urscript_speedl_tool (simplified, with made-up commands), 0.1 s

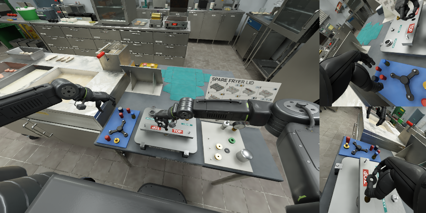R 2 499 298, -13 98 -17, -76 1 64, 12, tips 14 22 91, 14 56 92, 5 38 53, -8 35 47, -18 35 43. L -276 434 368, 0 100 0, -71 0 -71, 51, tips 12 -7 104, 20 -71 105, 5 -71 105, -8 -34 55, -18 -33 50. Base. Camera 1438, 0 76 65, 100 0 0

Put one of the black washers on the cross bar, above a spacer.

right: speedl(in_tool([0.097, 0.191, 0.034, -0.03, 0.19, -0.02]), a=5)
right: rq_move(255)
right: set_thumb([0.000, 0.000, 0.000])
right: set_index([0.000, 0.000, 0.000])
right: set_middle([0.000, 0.000, 0.000])
right: set_ring([0.000, 0.000, 0.000])
right: set_little([0.000, 0.000, 0.000])
left: speedl(in_tool([0.000, 0.000, 0.000, 0.00, 0.00, 0.00]), a=5)
left: rq_move(93)
left: set_thumb([0.000, 0.000, 0.000])
left: set_index([0.000, 0.000, 0.000])
left: set_middle([0.000, 0.000, 0.000])
left: set_ring([0.000, 0.000, 0.000])
left: set_little([0.000, 0.000, 0.000])
set_base([0.000, 0.000, 0.00])
